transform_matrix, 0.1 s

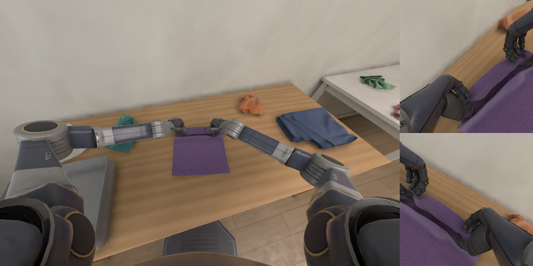R 586 -78 828, 12 16 -98, 98 14 15, 21, tips 15 30 125, 21 65 125, 4 66 125, -12 66 122, -28 67 109. L 587 105 827, 12 -16 -98, -98 16 -14, 5, tips 16 -42 121, 20 -60 124, 4 -63 124, -13 -61 122, -28 -62 109. Base. Head 0 52. Camera 109 0 1426, 62 0 -79, 0 -100 0
right matrix: -0.164 0.979 0.122 0.586 0.976 0.143 0.162 -0.078 0.141 0.145 -0.979 0.828; gripper: 0.021; thumb: 0.015 0.030 0.125; index: 0.021 0.065 0.125; middle: 0.004 0.066 0.125; ring: -0.012 0.066 0.122; little: -0.028 0.067 0.109
left matrix: -0.177 -0.977 0.117 0.587 -0.974 0.157 -0.161 0.105 0.139 -0.142 -0.980 0.827; gripper: 0.005; thumb: 0.016 -0.042 0.121; index: 0.020 -0.060 0.124; middle: 0.004 -0.063 0.124; ring: -0.013 -0.061 0.122; little: -0.028 -0.062 0.109
base: 0.000 0.000 0.000
head: -0.002 0.902

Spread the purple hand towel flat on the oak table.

right matrix: -0.164 0.980 0.112 0.584 0.976 0.145 0.160 -0.078 0.140 0.135 -0.981 0.827; index: 0.021 0.064 0.125; middle: 0.004 0.065 0.125; ring: -0.013 0.064 0.121
left matrix: -0.175 -0.978 0.113 0.585 -0.975 0.156 -0.158 0.105 0.137 -0.138 -0.981 0.827; gripper: 0.009; thumb: 0.016 -0.037 0.123; index: 0.020 -0.061 0.125; middle: 0.004 -0.063 0.125; ring: -0.013 -0.060 0.122
head: 0.000 0.902
